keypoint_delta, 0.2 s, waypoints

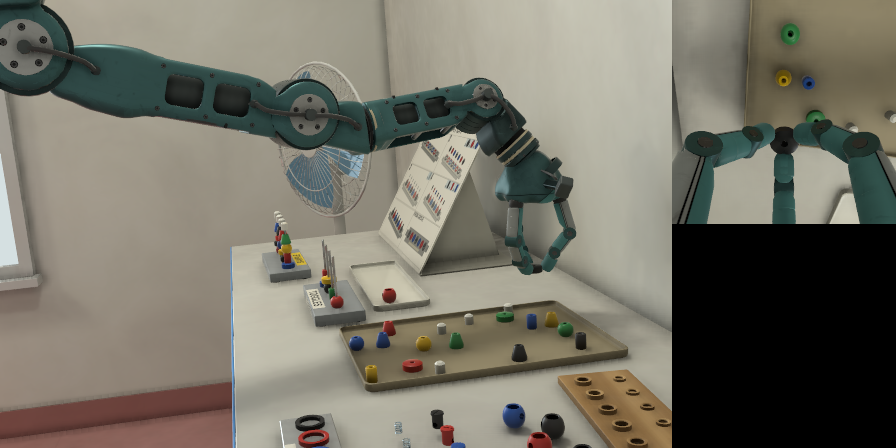R 263 294 1153, 0 100 -1, -97 0 24, 21, tips 0 -18 152, 16 9 152, -17 10 152. Base. Camera 1163, -2 18 98, 100 9 0

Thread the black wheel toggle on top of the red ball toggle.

R480496506486501505514501497t500508497i490495495m510495495 B500500500
